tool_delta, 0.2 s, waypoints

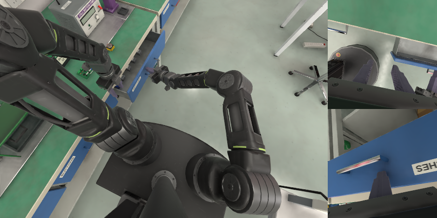R -102 802 585, -65 44 62, -69 1 -72, 0. L -231 662 357, 0 100 0, 40 0 91, 48. Camera 1524, 0 93 36, 100 0 0

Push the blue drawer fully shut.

R481515538500499501501 L500500500500500500500
